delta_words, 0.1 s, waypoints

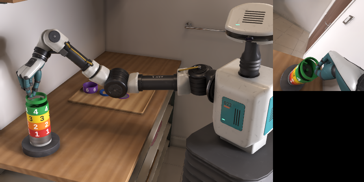R -384 507 1039, -5 100 -4, -55 -6 -83, 0, tips 15 40 124, 16 54 126, 7 45 62, -10 43 56, -22 41 51. Base. Camera 1543, 2 42 91, 100 -4 0

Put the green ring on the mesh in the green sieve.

R left 1 down 21 away 2 tipaway 0 open 1t501510497i502490496m500500500r500500500l501499501 B500500501
